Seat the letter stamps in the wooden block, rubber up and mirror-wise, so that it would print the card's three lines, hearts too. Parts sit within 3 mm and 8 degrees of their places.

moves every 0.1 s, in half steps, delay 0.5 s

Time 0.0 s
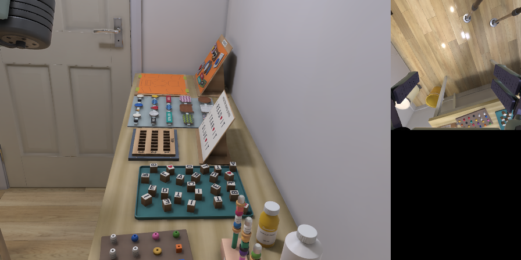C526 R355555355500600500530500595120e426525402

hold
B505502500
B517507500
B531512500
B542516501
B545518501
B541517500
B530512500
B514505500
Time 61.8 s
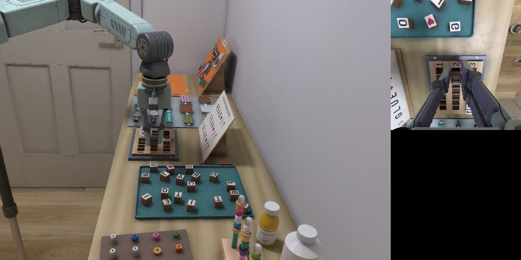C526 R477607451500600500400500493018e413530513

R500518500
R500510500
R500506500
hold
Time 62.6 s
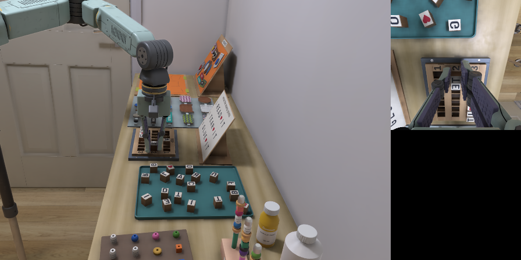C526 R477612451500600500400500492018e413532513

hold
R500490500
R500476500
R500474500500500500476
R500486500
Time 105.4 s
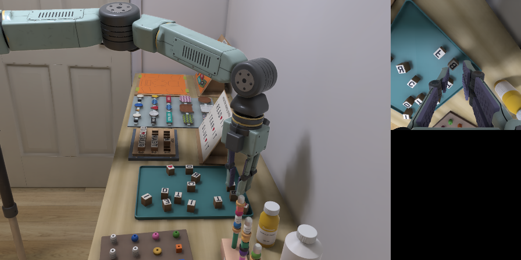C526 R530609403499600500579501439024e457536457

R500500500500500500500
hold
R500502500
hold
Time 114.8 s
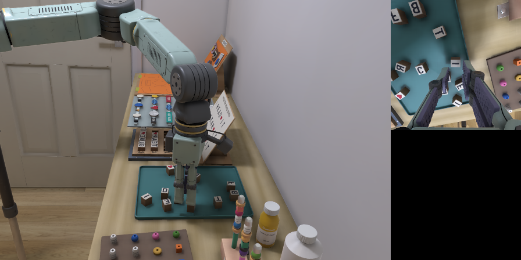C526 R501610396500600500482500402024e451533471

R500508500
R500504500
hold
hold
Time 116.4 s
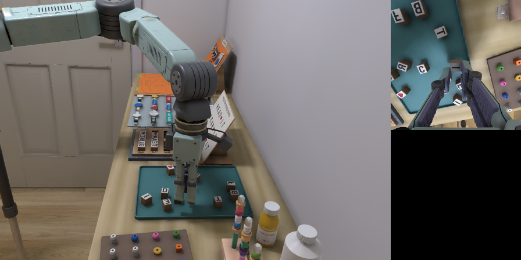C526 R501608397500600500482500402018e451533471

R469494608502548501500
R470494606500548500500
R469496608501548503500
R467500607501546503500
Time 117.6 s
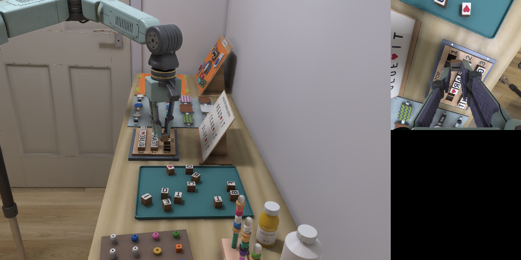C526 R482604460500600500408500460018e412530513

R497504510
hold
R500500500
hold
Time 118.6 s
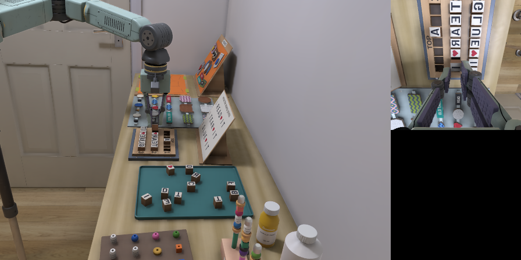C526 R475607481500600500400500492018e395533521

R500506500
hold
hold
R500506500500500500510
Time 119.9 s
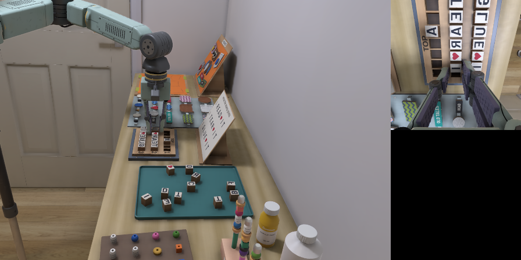C526 R475613481500600500400500492024e396535521

hold
hold
R500512500
R500534500
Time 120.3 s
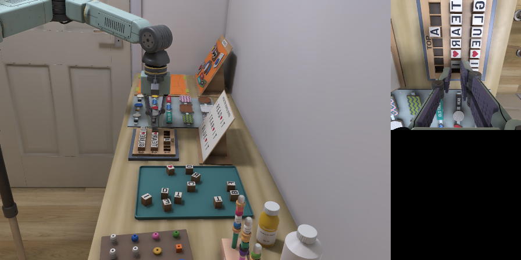C526 R475608481500600500400500492017e395533521

R500540500
hold
R500526500
hold
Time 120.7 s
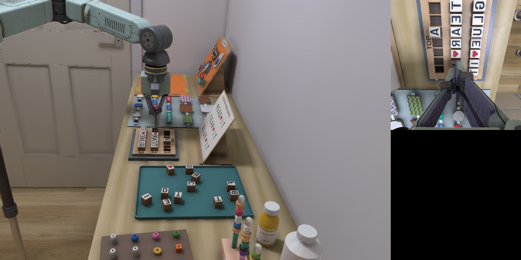C526 R475608481500600500400500492000e395533521

hold
R500506500
R500492496502498501518e500500500
R506484480502490501500
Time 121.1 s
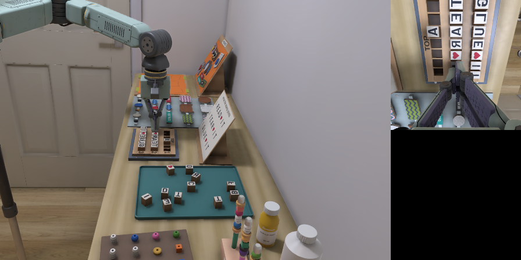C526 R475611481501600500400501492000e396535521

R511480461500478500500
R520482431500464500500
R529486405500450500500
R534488391500444500500
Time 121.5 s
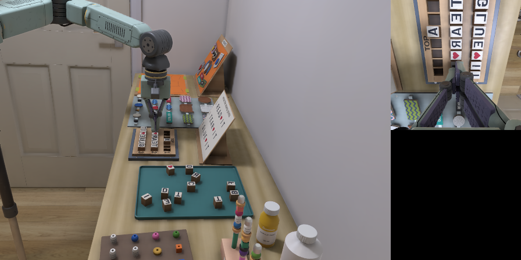C526 R475611481500600500400500492000e396535521

R535492385500440500500
R534496382500440500500
R533498384500440500500
R534500382501438498500
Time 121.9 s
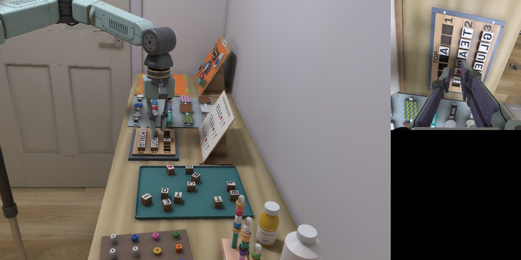C526 R479607469500600500404500471022e402534519

R535504385499440497500
R534506382498440499500
R532510390500442500500
R529512400498448499500
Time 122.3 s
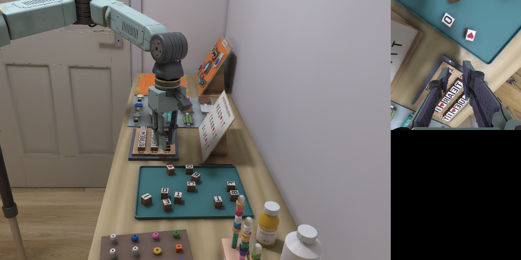C526 R486606447499600500422500437024e421532508

R524514420499458497500
R515512449499472497500
R508510471498482499500
R506506489
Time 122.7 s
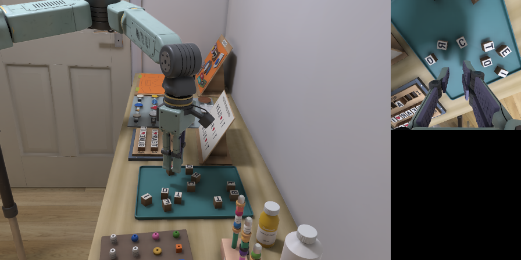C526 R494607419499600500463500407024e438532492

hold
hold
hold
R500512500
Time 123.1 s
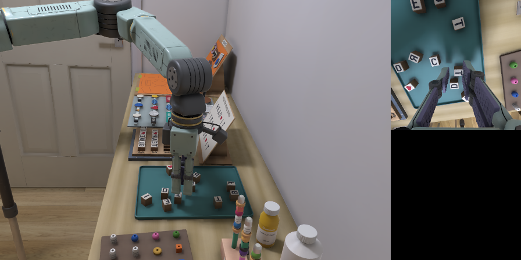C526 R499610403500600500490500400024e448533477

R500524500
R500524500
R500516500500500500486
R500508500
hold
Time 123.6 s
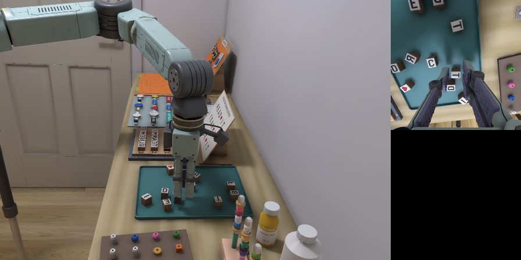C526 R499610402500600500492500400024e449534476

hold
hold
hold
R500498500
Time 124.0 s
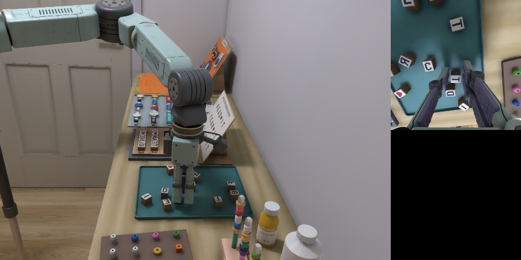C526 R499615402500600500492500400024e449536476

R500488500e499498502
R500478500e499496502
R500472500
R498470504500498500500
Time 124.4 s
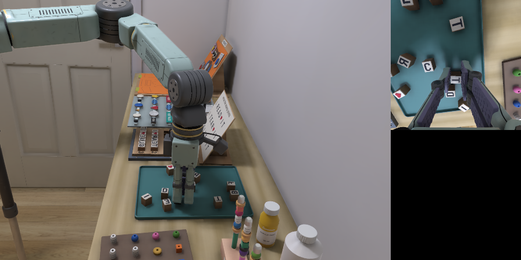C526 R499615402500600500492500400018e449536476

R495474518502490501500
R491482536502478501500
R483486563500462500500
R475486586500448500500
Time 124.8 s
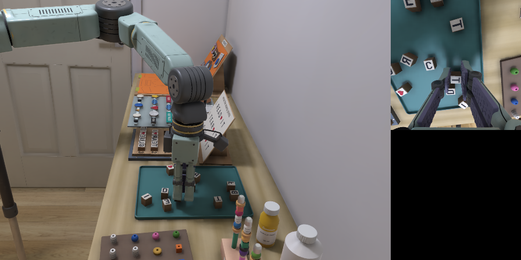C526 R499613402500600500492500400018e449536476

R471486600500440500500
R470490606500438500500
R470494606499438502500
R470496606501438503500
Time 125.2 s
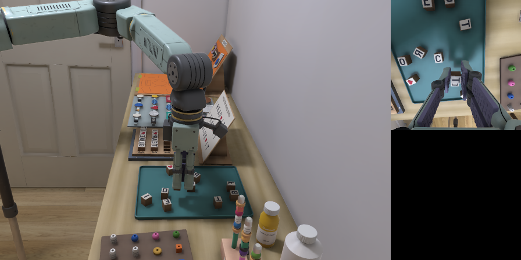C526 R498607406500600500500500400018e447532479

R470496606501436503500
R470498606502436501500
R472500607500438500500e426494547
R470504606500438500500e426498543
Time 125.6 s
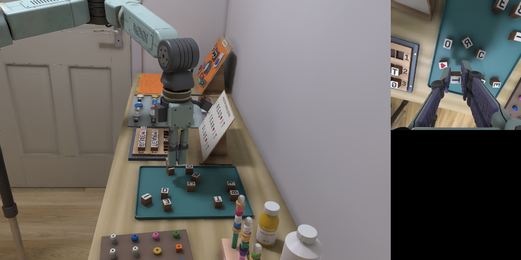C526 R492604427501600500542499409018e434528496

R471506604502438501500e430496536
R472508602502440501500
R475510591500446500500
R479512570500458500500
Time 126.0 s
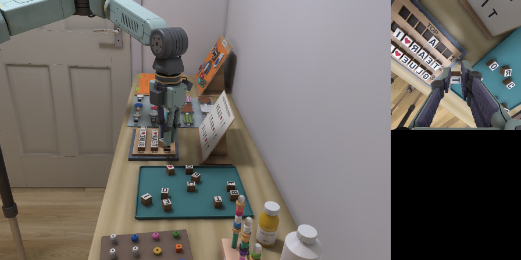C526 R485603450500600500580500440018e418524508

R487510547502472501500
R493506526502484501500
R497504510
R498502504500498500500
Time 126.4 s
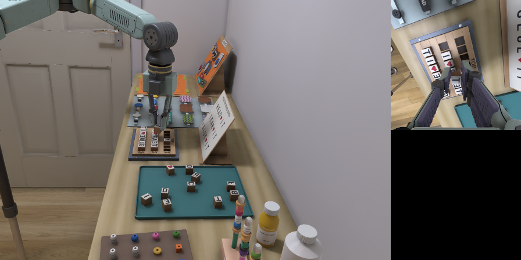C526 R478605474500600500599500483018e401524517

hold
hold
R501512498
R503524499
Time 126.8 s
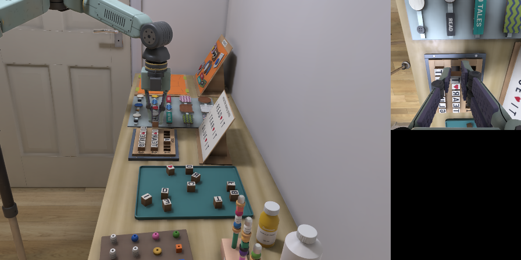C526 R475607485500600500600500507018e394524519

R503526499
R501520498
R498510499
R500506500
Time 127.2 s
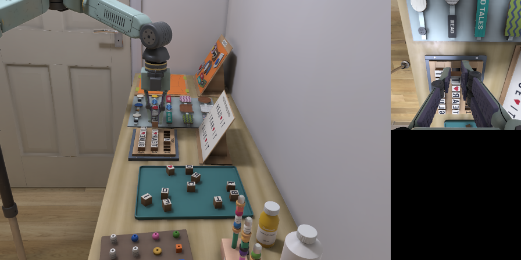C526 R475607486500600500600500508018e394524520

hold
hold
R500506500500500500510
R500506500500500500506
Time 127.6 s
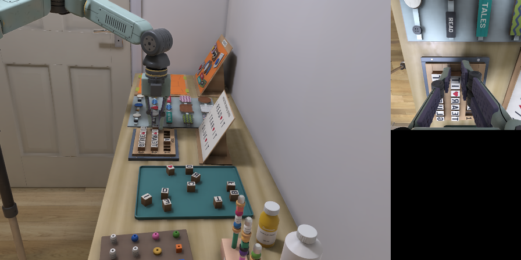C526 R475612485500600500600500508018e395526520

hold
hold
R500490500
R500474500
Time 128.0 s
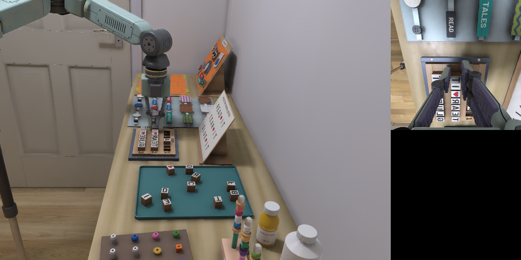C526 R475612485500600500600500508018e395526520

R500472500500500500476
R500486500
hold
hold
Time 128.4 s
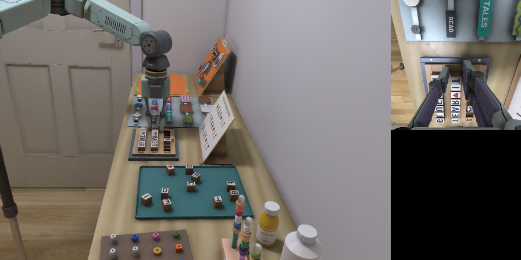C526 R475613485500600500600500508024e395527520

hold
hold
R500512500
R500534500
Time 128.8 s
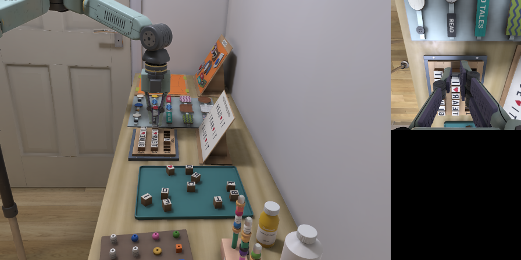C526 R475608485500600500600500508010e394524519

R501540498
hold
R498522499
hold
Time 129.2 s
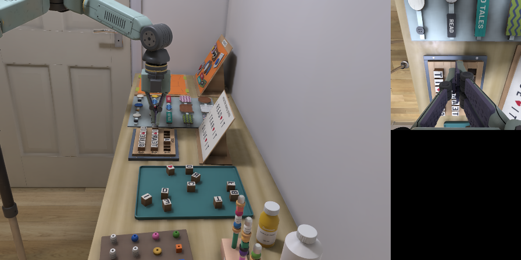C526 R475608485500600500600500508000e394524520

hold
R499506497
R500492496502502501518
R503484481502508501500
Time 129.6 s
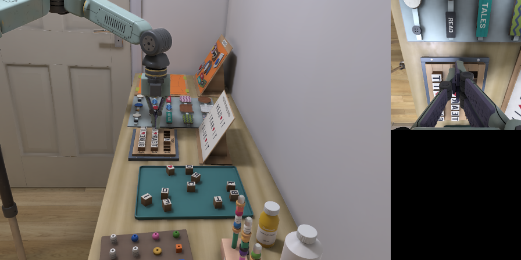C526 R475611485501600500600500508000e395526520

R507480461500516500500
R514484430500528500500
R519486406500540500500
R520490396500546500500
R520492391500546500500
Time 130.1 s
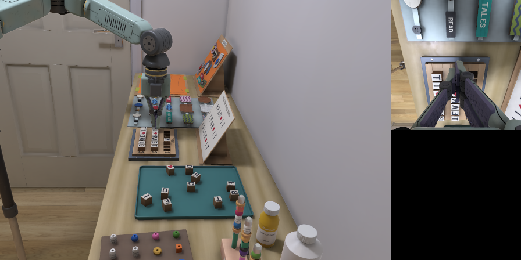C526 R475611485500600500600500508000e395526520

R523494386500546500500e578512459
R522496388500546500500
R522500388500548500500
R522500388498548499500
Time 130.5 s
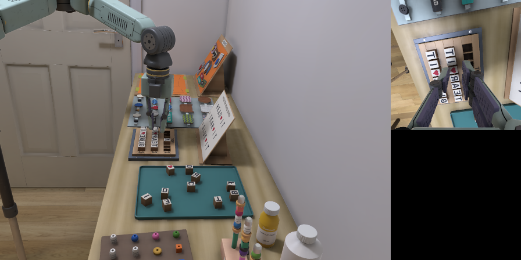C526 R478608474500600500600500491023e403524516

R521502389498546499500
R523504386498548499500
R523508386500548500500
R519510393500544500500
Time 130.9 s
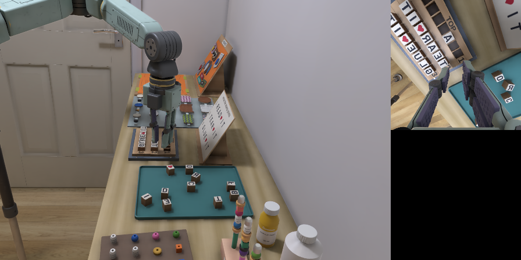C526 R483606447500600501588500453024e420525508

R518512405498540499500
R515514424498532499500
R510512451498522499500
R505508473500512500500
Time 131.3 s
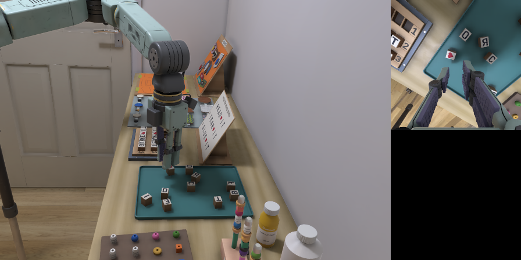C526 R488606421500600500565500424024e436528493

R504502488
hold
R500500500498500499500
hold
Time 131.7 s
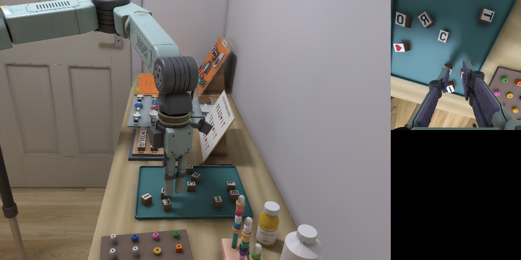C526 R492609400500600500539500408024e448531477

R499502502
R501512503
R501524503
R500524500
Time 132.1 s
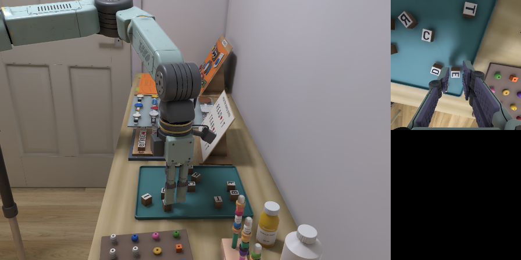C526 R493610397499600500534501406024e450532474

R501518498501502498486
R500510500
R500504500500500500500
R500500500
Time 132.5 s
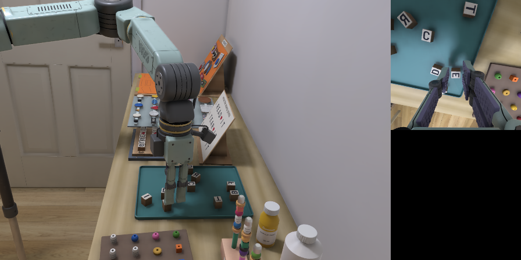C526 R493611397500600500534500406024e450533474

hold
hold
R500498500
R500488500
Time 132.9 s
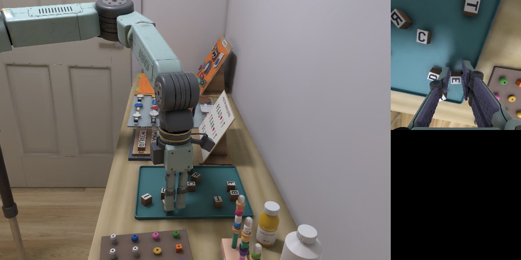C526 R493615397500600500533500406019e450535474

R500476500
R500470500
R500470504500502500500
R498476517500516500500
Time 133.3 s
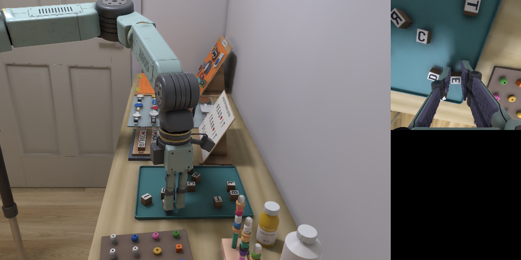C526 R493615397500600500534500406018e450535474

R495482536500532500500
R494484564500556500500
R492482586499576502500e457500570
R490484598499586502500e451506574
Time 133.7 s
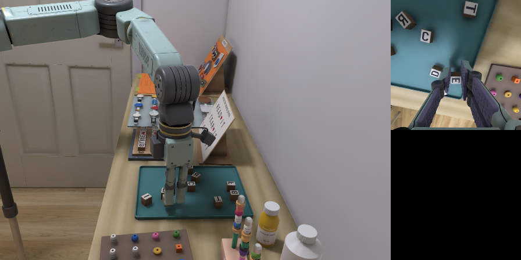C526 R493611397500600500534500406018e450532474

R489490607502594501500
R489496604502592501500
R489500604502592501500
R488502606500594500500
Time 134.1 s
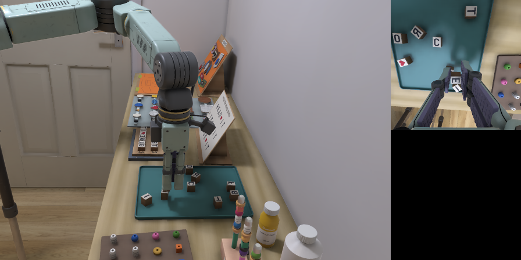C526 R492606405501600500509500400018e445530481

R488506602500592500500
R491510588502580501500
R494514573502566501500
R496512547500544500500
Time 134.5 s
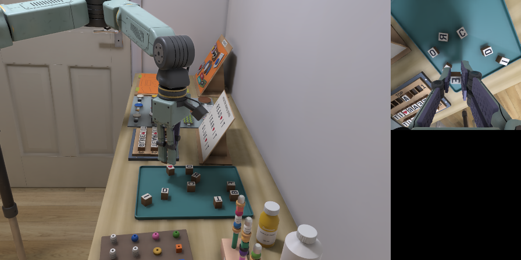C526 R490603428500600500445500417018e433531497

R498510526500526500500
R499506511
hold
hold
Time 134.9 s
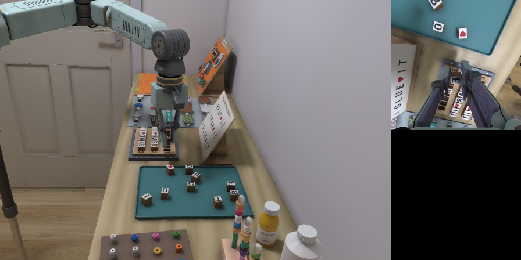C526 R487605450500600500405500470018e419533509

hold
R501512498
R501526498
R501526498
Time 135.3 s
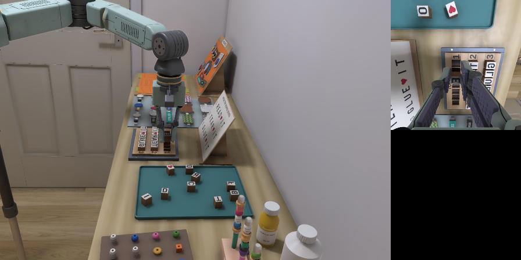C526 R486607457500600500400500492018e415534512

R500518500
R498510499
R498506499
hold
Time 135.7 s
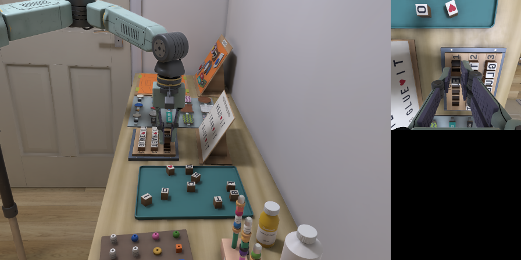C526 R486609457500600500400500492018e416535512

hold
R500504500500500500510
R500504500500500500506
hold
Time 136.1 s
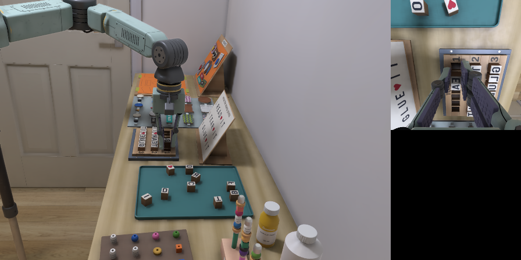C526 R486612457500600500400500492018e416537512

hold
R500490500
R500474500
R500472500500500500476
hold
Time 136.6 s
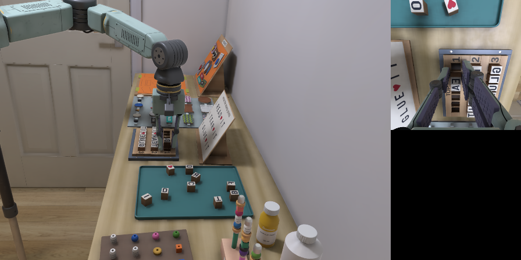C526 R486613457500600500400500492024e416537512

R500498500
hold
hold
hold
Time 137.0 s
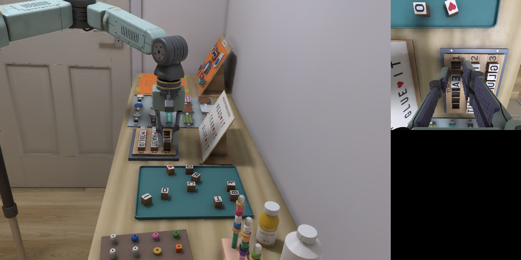C526 R486609457500600500400500492023e416536512

R500512500
R500534500
R500538500
R500530500
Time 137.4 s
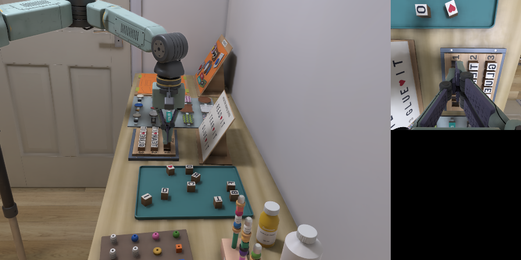C526 R486608457500600500400500492000e416535512

hold
hold
R499540502
R499550502
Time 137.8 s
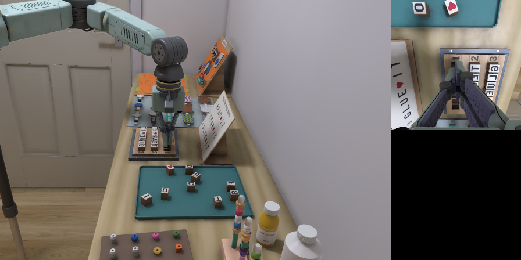C526 R486610457501600500400501492000e416536512

R500546500
hold
hold
R499518502
